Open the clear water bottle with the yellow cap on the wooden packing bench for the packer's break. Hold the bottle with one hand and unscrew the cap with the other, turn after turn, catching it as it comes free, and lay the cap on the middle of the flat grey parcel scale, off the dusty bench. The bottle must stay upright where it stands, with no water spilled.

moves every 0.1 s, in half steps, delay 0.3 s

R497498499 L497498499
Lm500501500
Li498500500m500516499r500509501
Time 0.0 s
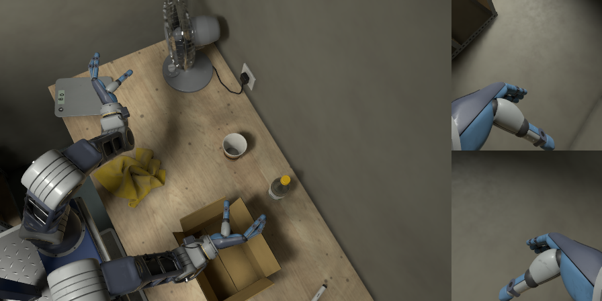C569 R535779316537485592592489462081t513490603i518589604m503590605r489590602e447729264 L443777419539484591591523465080t513510603i518411604m503411605r489410602e427732320

Li496500500m500537488r500536496
Li496500500m501548468r502554473
Li497500500m502537463r502545457
Lm502517472r502523461
hold
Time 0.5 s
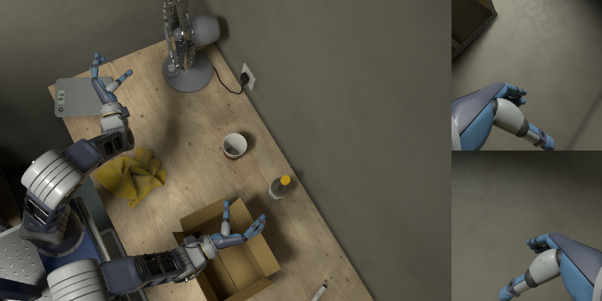C569 R535779316537485592592489462081t513490603i518589604m503590605r489590602e447729264 L443777419539484591591523465069t513510603i514411604m504446594r489445598e427732320

Lm500502494r500501493
Rt500501500i500499500m500499500r500499500 Lt500499500i500501500m500500496r500499495
R502504503498498501500t500505501i500497501r500498500 L512500493498504501500t500489501i500511501
R509512516492498502500t500516504i500491503m500495501 L532504484494512506500t500486501i500513501
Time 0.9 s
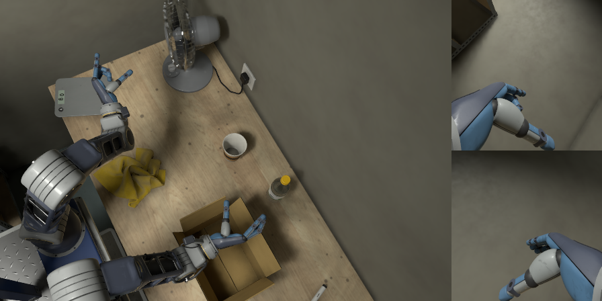C569 R535779316537485592592489462081t513490603i518589604m503590605r489590602e447729264 L443777419539484591591523465060t513511603i513411604m505463566r491467559e427732320

R516520528486496504500t500500501i500499500m500498500 L557508474492520509500t500485501i500514501
R522528538482494506500 L578512466489528513500t500493501i500507501m500500499
R527534542478492506500i500504499 L592514463487532517500t501477498i501524498m500500497r500500498
R528534544476492507500 L594514464487532517500t500488499i500511499m500500499r500500499
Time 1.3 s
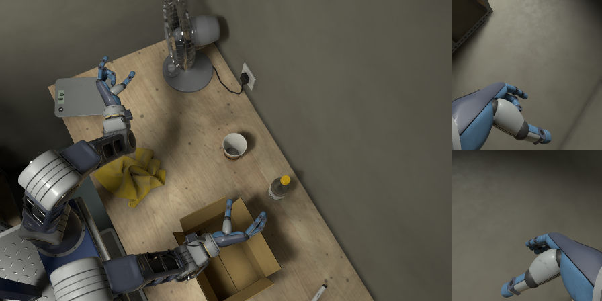C569 R537782320535491593593489464073t512498606i518583606m503586606r490588602e449730266 L450778417546489588587524457041t513498605i513424605m505463563r491466555e425731319

R530534543478492506500i500501500 L594516464487534517500t502472494i502526494m500500498r500500498
R531536542479492508500 L593516465486534515500t499510500i499488500m500500502r500500501
R530536540479494508500 L594518466484532516500i499486501
R530534540478494506500 L595520468485532518500t499518502
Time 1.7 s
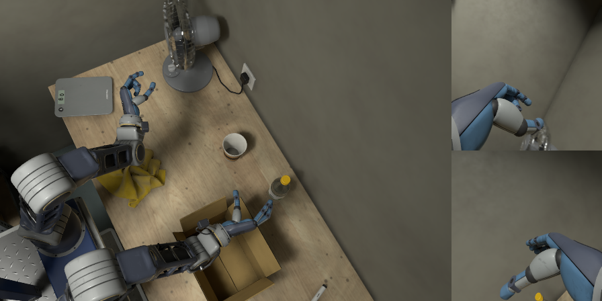C569 R544790329530507595595488471081t513492604i518587605m503587605r490588602e456732271 L472782409566504575571529436014t513479603i514443604m505463561r491466554e423731317

R532536539476492507500 L593524469487534517500
R534536538476492507500 L594526471486534515500
R536536537478492506500 L593530473486532515500
R537536536478492506500 L592534475487532517500
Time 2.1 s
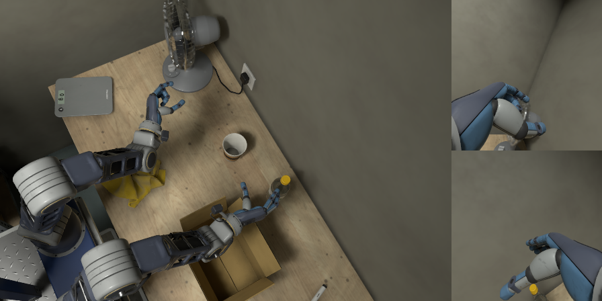C569 R551799338524524594597489479081t513492604i518587605m503587605r489588602e462735276 L493787401581520556550528418033t513492604i513429605m505463563r491466555e425731316

R540536532479494508500 L589540478487534517500
R539536531479494508500 L588546484485534518500
R542536529478492506500 L587552486484532516500
R546536524478492506500 L585556487486532515500
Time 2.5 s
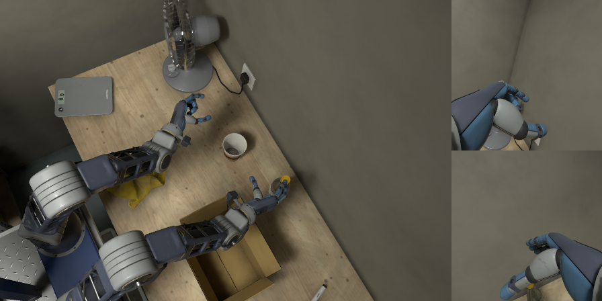C569 R559807346517541590599491486081t513492604i518587605m503587605r489588602e470740281 L514796396588535532525524406034t513493604i513429605m505463563r491466555e433734316

R545536518480490505500 L577554485487534514500
R544534512485486502500 L566548487490536510500
R542530508489482502500e562540483 L556540486492536507500
R541530504493478500500e563544477 L549536488495538503500
